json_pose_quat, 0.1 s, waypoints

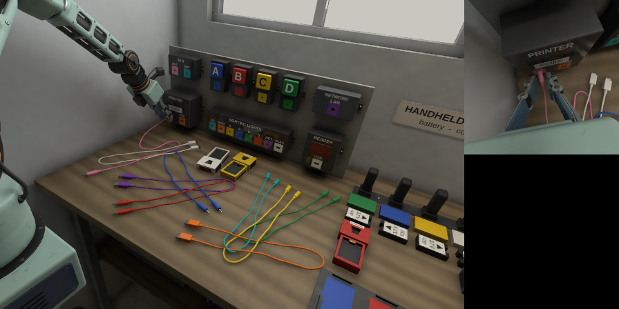R 690 312 876, 59 4 -81, 6 -100 0, 22. Base. Camera -11 -394 1307, 75 42 -52, 53 -84 8
{"arm": {"position": [0.690, 0.312, 0.876], "rotation": [0.010, -0.950, -0.030, -0.310], "gripper": 0.022}, "base": [0.000, 0.000, 0.000]}

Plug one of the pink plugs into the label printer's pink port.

{"arm": {"position": [0.689, 0.313, 0.877], "rotation": [0.010, -0.950, -0.032, -0.309], "gripper": 0.024}}
